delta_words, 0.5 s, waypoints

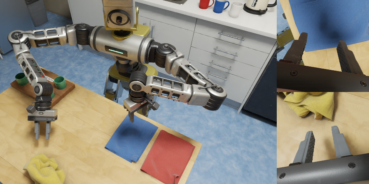R -415 818 505, -4 73 -68, -100 -8 -3, 32. L 5 742 565, 1 100 1, -80 1 -60, 55. Base. Camera 1691, 1 72 69, 100 -1 0

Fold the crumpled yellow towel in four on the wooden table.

R left 10 down 26 near 3 tipnear 8 cw 20 tipright 4 L right 0 B500500500
